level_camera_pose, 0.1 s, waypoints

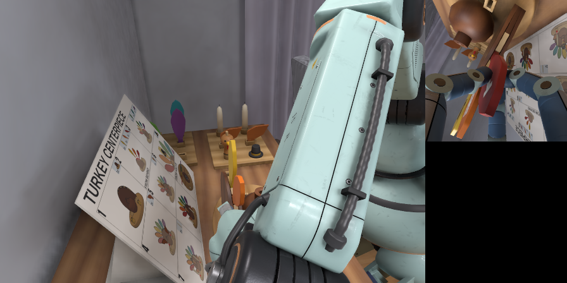R 26 327 322, -2 57 82, -100 4 -5, 3, tips 0 -13 146, 6 5 144, -6 5 144. Base. Camera 481, -3 47 88, 100 6 0
R507582330498557582400504495003t500500500i500500500m500500500 B500500500

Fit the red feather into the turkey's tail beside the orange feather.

R506583332498557582400504495000t500511495i490492493m510493493 B499500500
